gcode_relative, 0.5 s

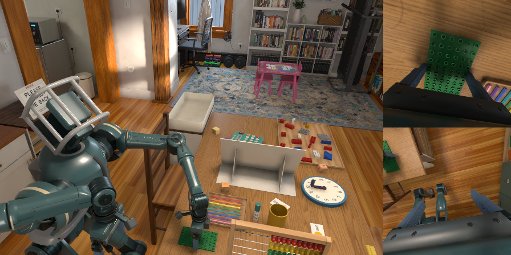R 321 -266 1054, 0 0 -100, 0 -100 0, 110. L 514 65 752, 0 0 -100, -1 100 0, 95. Base. Camera 668 -748 1768, -20 85 -49, 97 23 1

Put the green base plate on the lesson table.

T2 G91 G1 X-0.3 Y1.1 Z48.6 A0.0 B0.0 C0.0 S84.0
